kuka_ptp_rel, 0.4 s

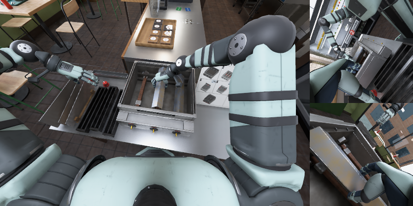R joints 129 -2 6 91 -35 -21 -58, 521 -30 891, 3 0 -100, 17 98 1, 51, tips 12 6 105, 20 69 105, 7 70 105, -8 36 47. L joints 144 32 -26 83 -68 -61 -81, 456 336 996, 16 -11 -98, 15 98 -9, 81, tips 13 10 103, 18 -89 104, 3 -89 105, -11 -90 102. Torso joints 672. Base. Head 0 60. Camera 122 2 1388, 49 0 -87, 0 -100 0

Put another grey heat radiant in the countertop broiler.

R: PTP_REL {A1 -4.72, A2 -0.56, A3 -0.59, A4 -1.36, A5 0.18, A6 2.64, A7 -2.31}
R: GRIP(36.9)
L: PTP_REL {A1 0.07, A2 -0.05, A3 -0.10, A4 0.10, A5 -0.02, A6 0.04, A7 -0.05}
